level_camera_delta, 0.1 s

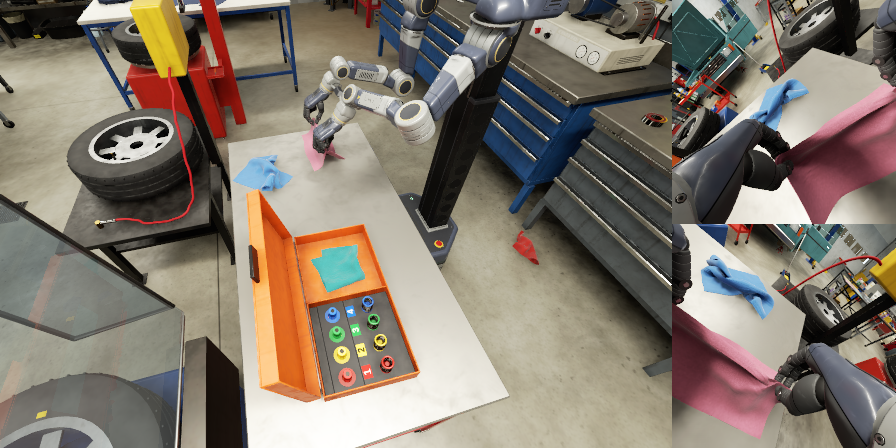R -98 738 1183, 0 100 0, -98 1 -20, 1, tips 15 42 122, 24 58 124, 5 58 124, -10 43 56, -22 42 51. L -53 736 984, 0 100 0, 98 0 21, 0, tips 17 -44 122, 24 -57 124, 5 -53 123, -10 -43 56, -22 -42 51. Base. Camera 817, -1 77 63, 100 1 0

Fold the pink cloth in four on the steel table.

R499497499500499500499t502520491i498490496m501490496r500500500l500500500 L499497499t501483492i498510497m500506497r500500500l500500500 B500500500
